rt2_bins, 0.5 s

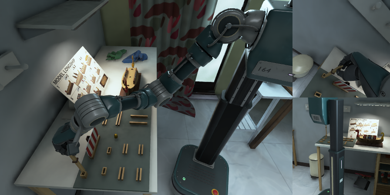R 510 -536 199, 1 0 -100, 37 -93 0, 7, tips 20 44 124, 22 63 124, 4 69 125, -12 69 121, -27 72 109. Base. Camera 653 -196 695, -68 -30 -67, -41 91 1

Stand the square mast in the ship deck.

0 67 117 180 127 129 125 255 128 128 128 128 128 128 128 128 128 128 128 128 128 128 128 128 128 128
